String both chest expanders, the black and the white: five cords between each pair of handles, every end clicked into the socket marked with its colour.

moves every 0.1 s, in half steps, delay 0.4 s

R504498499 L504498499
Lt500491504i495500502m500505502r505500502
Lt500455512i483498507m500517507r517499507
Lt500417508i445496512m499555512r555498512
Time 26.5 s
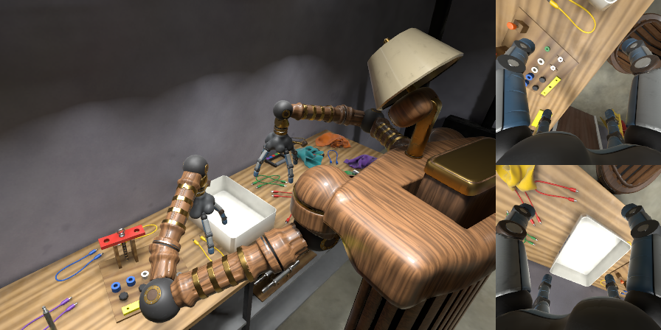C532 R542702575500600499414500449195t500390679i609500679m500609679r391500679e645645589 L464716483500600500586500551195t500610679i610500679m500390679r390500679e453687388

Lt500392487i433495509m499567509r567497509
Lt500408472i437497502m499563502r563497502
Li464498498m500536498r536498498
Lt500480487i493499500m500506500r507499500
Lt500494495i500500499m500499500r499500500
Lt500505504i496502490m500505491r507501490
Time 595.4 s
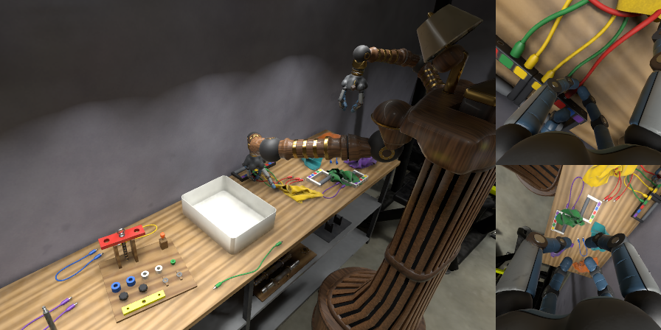C532 R644664673500600500459500591044t500468678i531500679m500531678r468500679e742610705 L526781665509599509570500429162t500647655i512500680m500466632r490500678e534671562

hold
L496498503
L491496507500502500500
L487494510
L487492510
L491492507e504494516
L495494505
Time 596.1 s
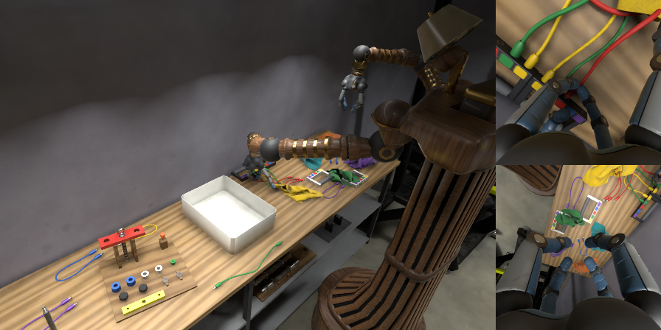C532 R644664673500600500459500591044t500468678i531500679m500531678r468500679e742610705 L525781665509599509570500429162t500647655i511501680m500466632r492502677e534671562

L502496498
L505498493
L503498493
hold
hold
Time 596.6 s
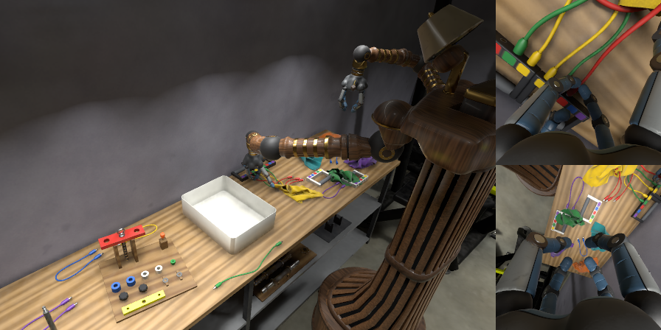C532 R644664673500600500459500591044t500468678i531500679m500531678r468500679e742610705 L525780666510599509569499428162t500647655i511504680m500466632r492504677e535670564

Li504500500r491500502
Li507500501r492500501
Li508500501r492500501
Li507500501r492500502
Li500499500r498499501
Li497499499r501499501
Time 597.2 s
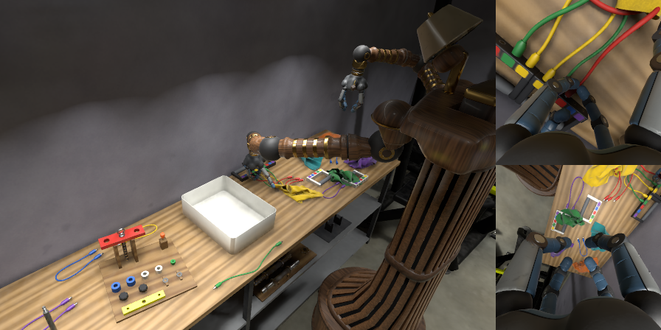C532 R644664673500600500459500591044t500468678i531500679m500531678r468500679e742610705 L525780665510599509570500428162t500647655i512501679m500466632r490501677e534670563

Li496499499
hold
hold
L506502497
L510506497500498500500
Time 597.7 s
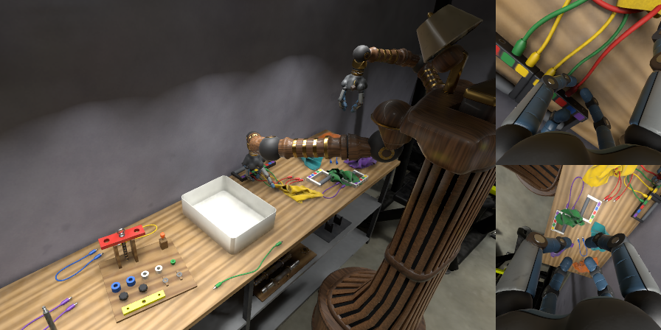C532 R644664673500600500459500591044t500468678i531500679m500531678r468500679e742610705 L525780665509599509570500428162t500647655i517500680m500466632r483501679e534670563

hold
hold
hold
Li490500496r510500497
Lr508499499
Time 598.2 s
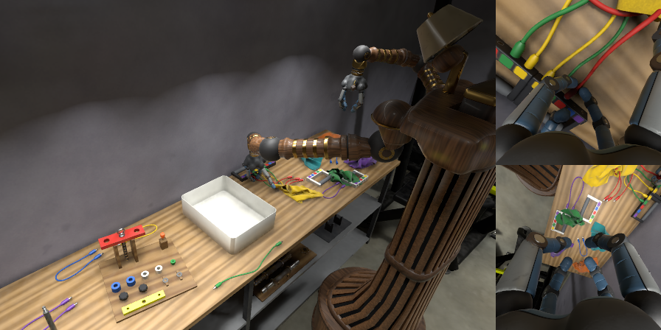C532 R644664673500600500459500591044t500468678i531500679m500531678r468500679e742610705 L526781665509599509570500429162t500647655i515500679m500466632r485500679e534671563

hold
Li488500494
Li486500493
Li485500491
Li483500490
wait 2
L496498503
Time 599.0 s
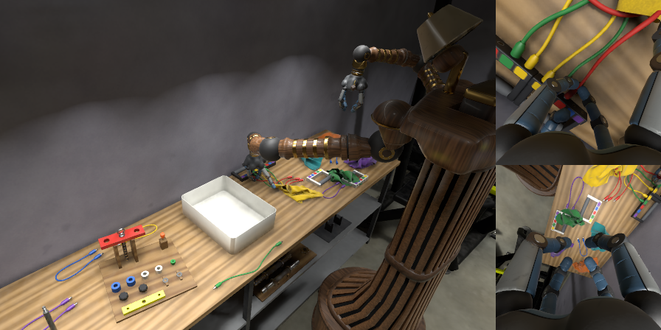C532 R644664673500600500459500591044t500468678i531500679m500531678r468500679e742610705 L526781665509599509570500429162t500647655i511500679m500466632r489500679e534671563

L491498507
L489498510502502502500
L489498510
L491498507i491492494
Li489488493
Li488488492
Li485488490
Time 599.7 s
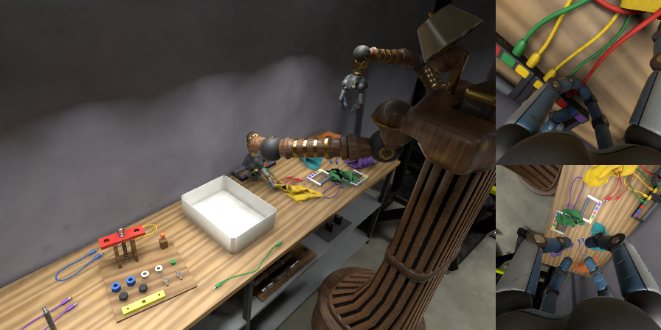C532 R644664673500600500459500591044t500468678i531500679m500531678r468500679e742610705 L525781666510599509570500428162t500647655i510505679m500466632r488505680e535671564

Li484490490r509493495
Li484493490r514493492
hold
hold
hold
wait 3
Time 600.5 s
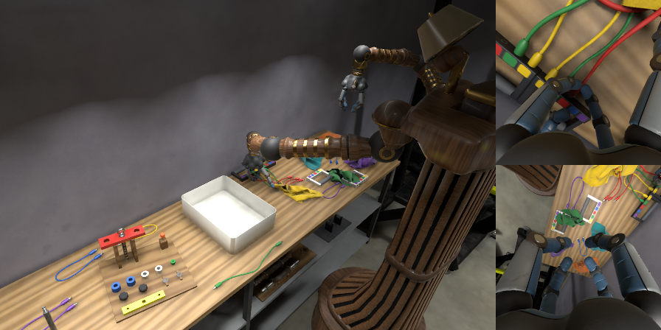C532 R644664673500600500459500591044t500468678i531500679m500531678r468500679e742610705 L525781667510599509569500428162t500647655i509504677m500466632r487507680e535671565

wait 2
L489500506
L485500508
L484500513
L480500515
L478500515
L480500513
L483502511
L487502506
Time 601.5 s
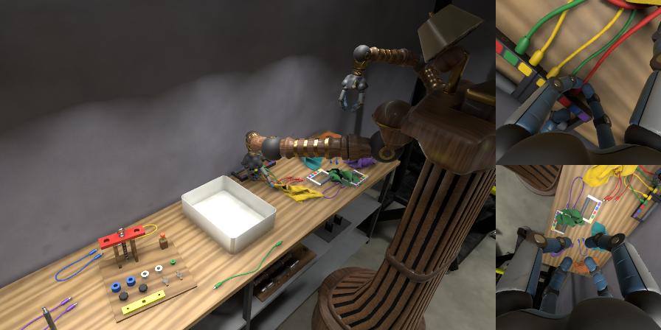C532 R644664673500600500459500591044t500468678i531500679m500531678r468500679e742610705 L523781668510599509569500428162t500647655i509509677m500466632r487512680e536672566

L494502501
L503502493e495494497
L509502491
L510502488
L507502493
